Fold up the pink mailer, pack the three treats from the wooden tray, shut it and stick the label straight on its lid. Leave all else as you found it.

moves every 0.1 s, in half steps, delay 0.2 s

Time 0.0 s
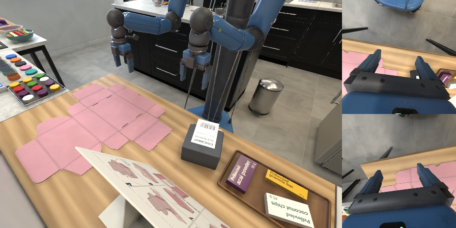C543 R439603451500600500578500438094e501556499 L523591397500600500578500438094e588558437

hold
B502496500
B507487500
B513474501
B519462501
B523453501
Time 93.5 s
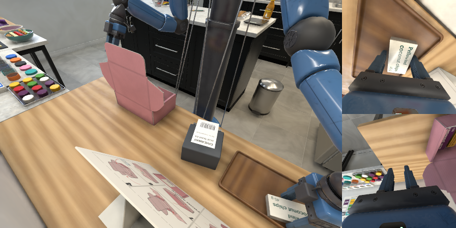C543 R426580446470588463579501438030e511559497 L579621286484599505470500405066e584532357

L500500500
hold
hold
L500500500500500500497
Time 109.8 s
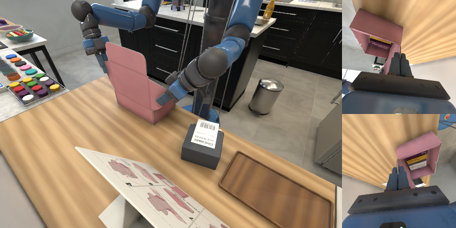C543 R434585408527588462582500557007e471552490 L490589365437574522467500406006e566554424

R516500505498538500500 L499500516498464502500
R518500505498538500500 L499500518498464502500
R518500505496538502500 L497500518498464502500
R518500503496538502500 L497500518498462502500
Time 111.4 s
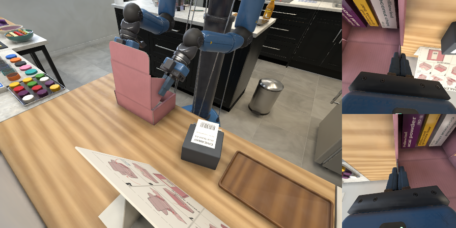C543 R446586410473584453587501451007e492560507 L488590377449568448571499429006e582561453

R516512509477518513500 L501512514479482517500
R513516515473506519500 L505516514473494519500
R511518516471498523500 L510518510471502521500
R509520514471494523500 L510520510469504519500
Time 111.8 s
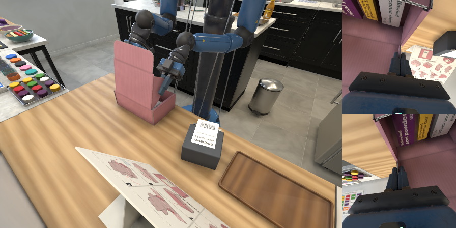C543 R449589410456574449575498433007e497561518 L488592380454555430584502446006e588561456

R507522514473494523500 L510520508469504519500
R506520512475496523500 L508520506471506517500
R506518510477496521500 L506520506473504515500
R506514508483496515500 L504516506480504511500
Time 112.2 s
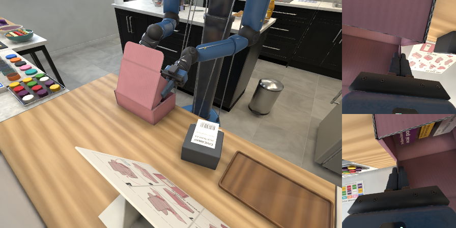C543 R451592413448555435577498436007e500560529 L489595381446534423582502443006e593560458

R504506504492498508500
R502500500
L500502500500500500500
hold
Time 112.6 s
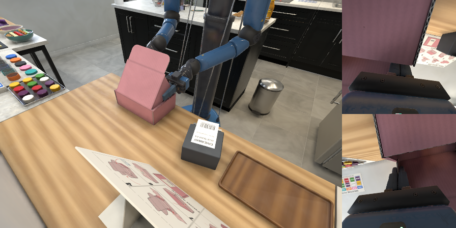C543 R452596415444541428579499439007e500560535 L490598382441517421580501440006e594560458

hold
hold
R500498498500500500512
hold
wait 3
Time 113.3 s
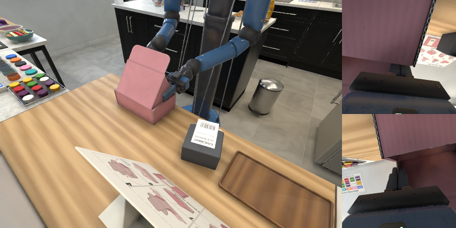C543 R452596415444540428579499438007e500560535 L490598382441517421580501440006e594560458

L500500500
R506494510
R521484529
R534476545
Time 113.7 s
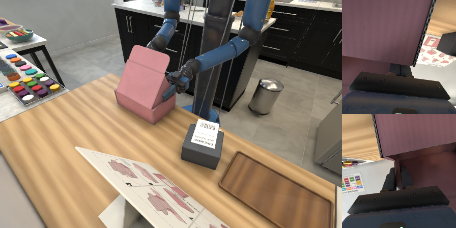C543 R452595415444540428579499439019e500560535 L490598382441517421580501440006e594560458

R538472552
R512472553
R464476555
R440478548500502494522
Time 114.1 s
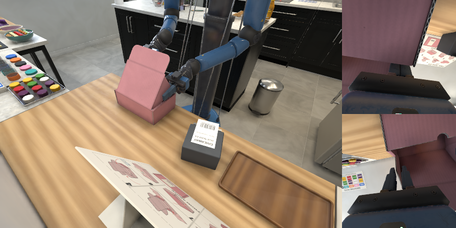C543 R459589426444541428579499439019e501556548 L490598382441517421580501440006e594560458

R455474528499508482500
R476470509497514474500
R486470499495516470500
R488470498495516468500
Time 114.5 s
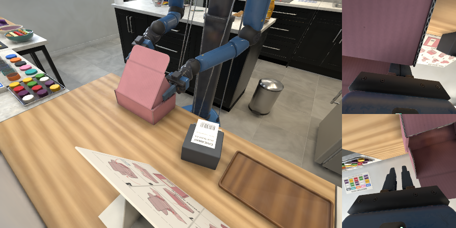C543 R449584434446546430575489434030e508555550 L490598382441517421580501440006e594560458

R490468500497516468500
R492468500497516468500
R492470498495514468500
R490470498495516468500
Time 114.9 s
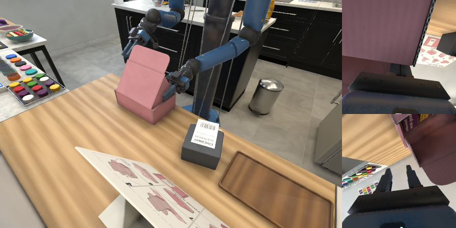C543 R447578433449556434563472428041e508556546 L490598382441517421580501440006e594560458

R490468500497516468500
R492468498497514468518
R496468496495514468500
R502470490495516468500
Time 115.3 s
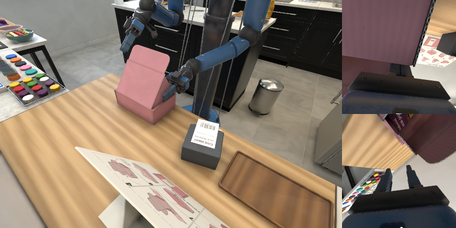C543 R445571433457565437545456423041e507559538 L490598382441517421580501440006e594560458

R517470479497516468500
R529472469497516468500
R533472465497516466500
R533472465495514466500
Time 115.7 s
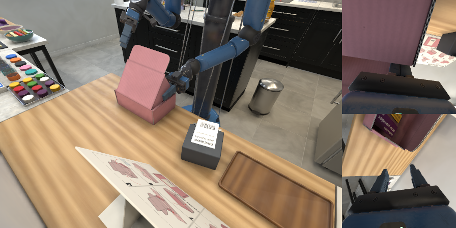C543 R448564430466572439523444420059e502560528 L490598382441517421580501440006e594560458

R531472465495514468500
R531472463497514468500
R534474461497514468500
R538482457495516468500
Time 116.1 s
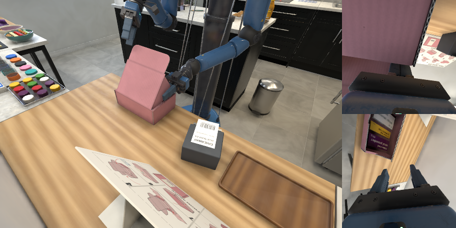C543 R455558422478577440499438421059e496561516 L490598382441517421580501440006e594560458

R542494450495516468500
R544502444495514468500
R544502442495514466500
R544502444495516466500
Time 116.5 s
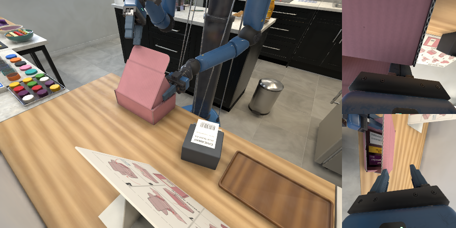C543 R463555411491579439474439425059e492560506 L490598382441517421580501440006e594560458

R544502444495516468500
R536502455497512474500
R519500477
hold
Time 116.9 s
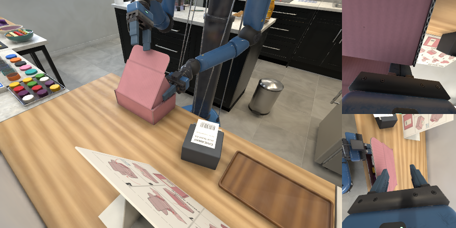C543 R473556399503578437451446431059e490558498 L490598382441517421580501440006e594560458

R500498502498500500500
R498498502
hold
hold
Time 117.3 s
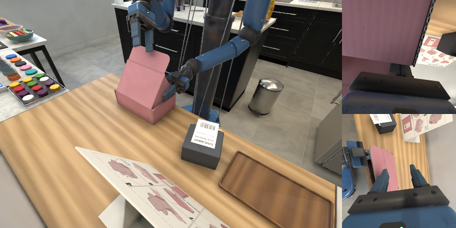C543 R474556397504577436449447432059e490558496 L490598382441517421580501440006e594560458

hold
R498502498
hold
hold
hold
